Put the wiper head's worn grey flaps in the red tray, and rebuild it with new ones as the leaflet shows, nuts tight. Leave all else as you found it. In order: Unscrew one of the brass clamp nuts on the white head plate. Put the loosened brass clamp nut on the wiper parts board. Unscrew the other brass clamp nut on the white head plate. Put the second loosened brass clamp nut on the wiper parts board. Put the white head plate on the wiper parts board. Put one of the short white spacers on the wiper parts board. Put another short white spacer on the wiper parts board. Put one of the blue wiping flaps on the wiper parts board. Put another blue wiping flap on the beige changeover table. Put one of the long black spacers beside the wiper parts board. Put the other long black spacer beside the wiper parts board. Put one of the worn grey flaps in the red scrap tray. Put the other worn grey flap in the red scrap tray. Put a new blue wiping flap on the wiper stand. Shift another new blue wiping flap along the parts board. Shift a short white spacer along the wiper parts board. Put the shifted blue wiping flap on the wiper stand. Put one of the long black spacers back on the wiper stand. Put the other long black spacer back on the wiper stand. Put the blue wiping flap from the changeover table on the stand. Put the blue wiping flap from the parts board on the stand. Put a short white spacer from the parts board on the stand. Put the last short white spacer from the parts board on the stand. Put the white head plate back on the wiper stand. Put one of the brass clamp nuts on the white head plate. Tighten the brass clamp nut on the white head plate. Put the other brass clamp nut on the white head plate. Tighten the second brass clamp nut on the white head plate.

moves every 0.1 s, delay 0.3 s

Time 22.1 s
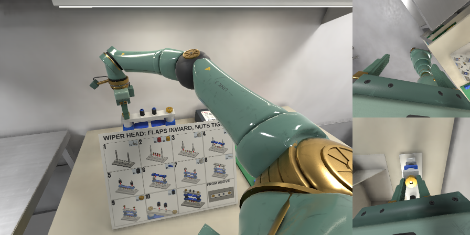C535 R449591384500600500455500589029e511531346 L379542234500600501566500575110e394502165 E451535

R501500500500445501500
R501500500500453501500
R501500500500463501500
R501500499500479500500
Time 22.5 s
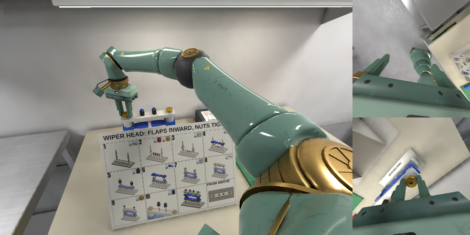C535 R449591384500600500401500515029e510530345 L379542234500600501566500575110e394502165 E451535

R501500499500493500515
R501500499500499500509
R500499500500503501500
R500499500500515500500
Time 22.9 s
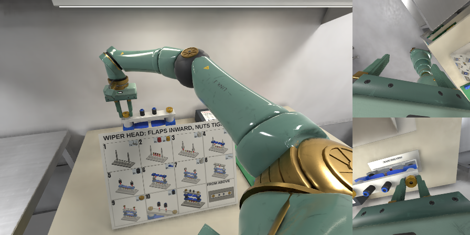C535 R449591384500600500402501480032e510530345 L379542234500600501566500575110e394502165 E451535

R500499500500529500500
R500499500500543500500
R501500499500552500500
R501500499500556500500
